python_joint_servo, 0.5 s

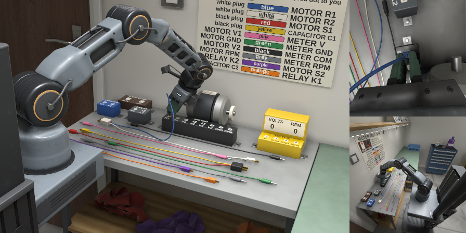R joints 21 56 71 29 66 -127, 593 -117 885, 2 47 -88, 100 1 2, 11. Torso joints 518. Base. Camera -698 -709 1492, 83 38 -41, 43 -90 3
arm.servo_j([0.370, 0.982, 1.241, 0.514, 1.148, -2.223])
arm.gripper.move(0.011)
torso.move(0.518)
base.move(0.000, 0.000, 0.000)

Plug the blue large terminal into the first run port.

arm.servo_j([0.355, 0.963, 1.269, 0.462, 1.096, -2.192])
arm.gripper.move(0.000)
